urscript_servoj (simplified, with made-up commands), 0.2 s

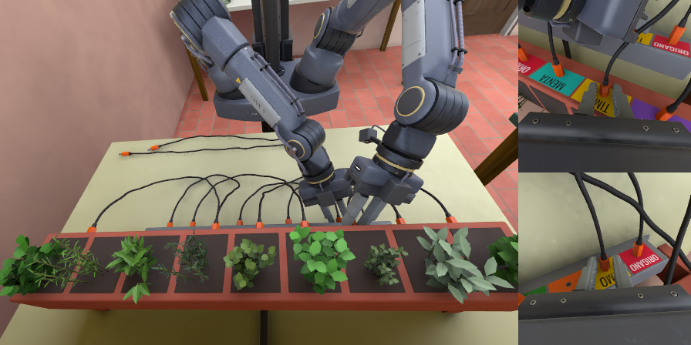R joints -23 67 8 73 -41 21 62, 608 140 48, 40 37 -84, 0 91 40, 24. L joints -3 45 -2 71 8 40 -4, 670 141 161, 39 -38 -84, 1 91 -41, 24. Torso joints 503. Base. Camera 869 2 583, -61 -9 -78, -1 99 -10
right: servoj([-0.3972, 1.1711, 0.1414, 1.2730, -0.7223, 0.3722, 1.0757])
right: rq_move(200)
left: servoj([-0.0466, 0.7910, -0.0428, 1.2456, 0.1362, 0.7020, -0.0614])
left: rq_move(200)
set_torso([0.503])
set_base([0.000, 0.000, 0.0000])

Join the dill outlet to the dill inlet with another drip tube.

right: servoj([-0.4142, 1.1104, 0.1243, 1.3387, -0.7160, 0.3658, 1.1011])
left: servoj([-0.0441, 0.7547, -0.0490, 1.2839, 0.1376, 0.6940, -0.0536])
set_base([0.000, 0.000, 0.0001])
